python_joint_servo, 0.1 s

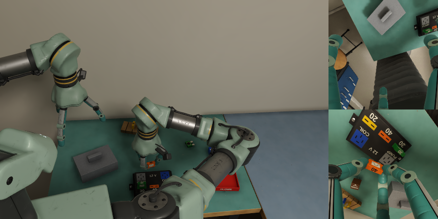R joints 68 62 -66 128 -139 124 111, 381 -293 108, 1 0 -100, 0 100 0, 16, tips 0 -37 146, 5 2 147, -5 2 147. L joints 109 0 -85 82 -113 121 -47, 444 -86 293, 0 0 -100, 0 -100 0, 142, tips 0 82 147, 71 -41 147, -71 -41 147. Torso joints 358. Camera -220 -122 903, 71 -26 -66, -30 -95 6
right.servo_j([1.192, 1.074, -1.147, 2.242, -2.424, 2.171, 1.934])
right.gripper.move(0.016)
right.move_thumb(0.000, -0.037, 0.146)
right.move_index(0.005, 0.002, 0.147)
right.move_middle(-0.005, 0.002, 0.147)
left.servo_j([1.908, -0.002, -1.476, 1.432, -1.969, 2.106, -0.819])
left.gripper.move(0.142)
left.move_thumb(0.000, 0.082, 0.147)
left.move_index(0.071, -0.041, 0.147)
left.move_middle(-0.071, -0.041, 0.147)
torso.move(0.358)

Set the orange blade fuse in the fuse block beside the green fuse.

right.servo_j([1.066, 1.127, -1.102, 2.360, -2.453, 2.141, 2.160])
right.gripper.move(0.032)
right.move_thumb(0.000, -0.012, 0.137)
right.move_index(-0.027, -0.015, 0.119)
right.move_middle(0.026, -0.015, 0.119)
left.servo_j([1.907, -0.002, -1.477, 1.430, -1.970, 2.106, -0.821])
